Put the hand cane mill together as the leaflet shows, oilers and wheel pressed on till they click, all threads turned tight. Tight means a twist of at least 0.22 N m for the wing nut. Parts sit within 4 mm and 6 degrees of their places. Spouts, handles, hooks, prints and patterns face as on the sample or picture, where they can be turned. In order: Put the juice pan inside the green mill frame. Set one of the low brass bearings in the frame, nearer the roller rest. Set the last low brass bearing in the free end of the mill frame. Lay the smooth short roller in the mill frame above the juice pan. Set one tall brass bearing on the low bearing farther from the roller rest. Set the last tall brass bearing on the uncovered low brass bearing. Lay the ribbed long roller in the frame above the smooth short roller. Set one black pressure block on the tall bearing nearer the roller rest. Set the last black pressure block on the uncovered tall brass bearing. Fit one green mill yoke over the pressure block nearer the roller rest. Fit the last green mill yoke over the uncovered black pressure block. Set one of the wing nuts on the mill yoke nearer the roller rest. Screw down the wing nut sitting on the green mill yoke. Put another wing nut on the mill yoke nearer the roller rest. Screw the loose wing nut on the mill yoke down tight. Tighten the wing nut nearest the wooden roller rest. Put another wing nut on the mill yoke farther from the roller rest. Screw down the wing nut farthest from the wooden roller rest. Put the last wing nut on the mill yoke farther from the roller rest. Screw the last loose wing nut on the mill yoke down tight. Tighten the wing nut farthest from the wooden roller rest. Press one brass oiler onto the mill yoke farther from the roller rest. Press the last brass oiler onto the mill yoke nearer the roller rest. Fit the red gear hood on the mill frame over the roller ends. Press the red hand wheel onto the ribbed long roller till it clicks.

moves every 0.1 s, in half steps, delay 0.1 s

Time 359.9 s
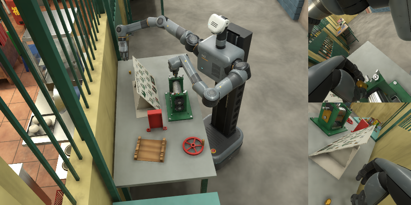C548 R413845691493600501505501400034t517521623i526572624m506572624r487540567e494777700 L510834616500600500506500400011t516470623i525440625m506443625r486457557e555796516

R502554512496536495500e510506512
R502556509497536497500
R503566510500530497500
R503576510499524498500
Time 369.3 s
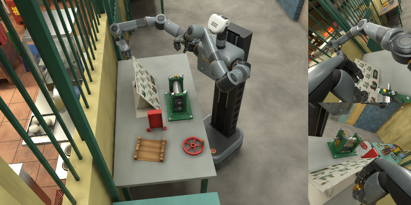C548 R424812650493600500561505421012t517532623i525562625m506559624r486543556e491772694 L521772605495600503570506429030t517477623i526430625m506430625r487460566e574760509

R546442424499464506500
R550448423499464506500
R553454420498466504500
R558458419497464503500
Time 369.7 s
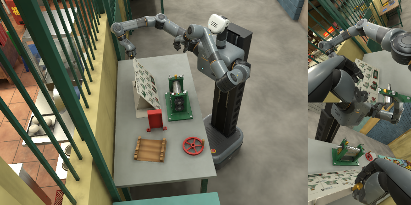C548 R434801635489599498578508438012t517532623i525562625m506559624r486543556e490770692 L521772605495600503570506429030t517477623i526430625m506430625r487460566e573760509

R561464419497464503500e491480476
R563470420498464501500e487482472
R565476421498464501500e485488469
R568484421498464501500e483490467
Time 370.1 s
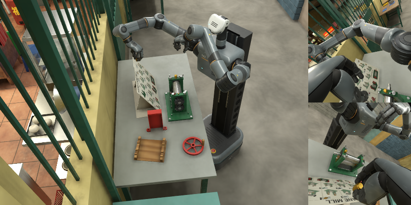C548 R449793615488599493593509464012t517532623i525562625m506559624r486543556e486766685 L521772605495600503570506429030t517477623i526430625m506430625r487460566e573760509

R569490423498462501500e484488464
R570496425498462501500
R571504429500464500500
R574510432500464500500
